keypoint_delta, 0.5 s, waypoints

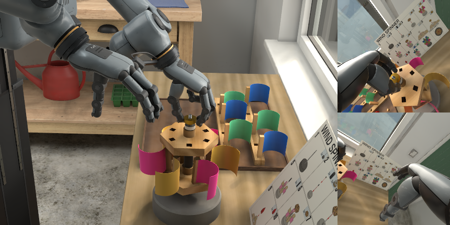R -70 433 831, 21 98 -7, 93 -22 -29, 96, tips 17 -13 122, 29 106 123, 6 107 125, -18 107 121. L 60 559 1037, 3 100 0, -97 3 22, 27, tips 16 -24 123, 26 -69 124, 6 -66 124, -13 -40 67. Base. Camera 812, 1 47 88, 100 -2 0

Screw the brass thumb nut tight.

R500500501t500500500i500500500m500500500r500500500 L500500501507500504495500495t500501500i500506500m500502500r500500500 B500500500
